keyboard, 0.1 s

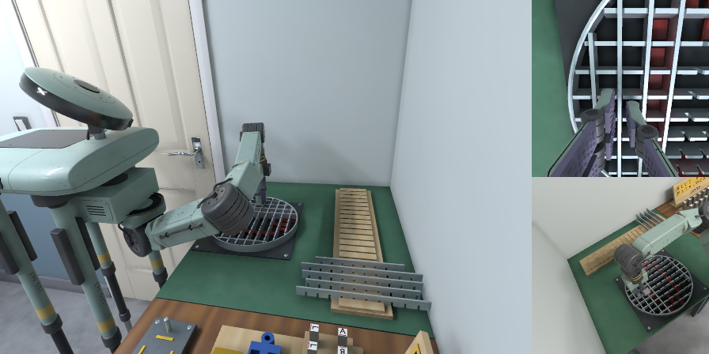R -58 516 950, 0 100 -1, -23 -1 -97, 12. Base. Camera 1444, -3 41 91, 100 7 0

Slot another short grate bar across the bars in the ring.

> d6 r8 s9
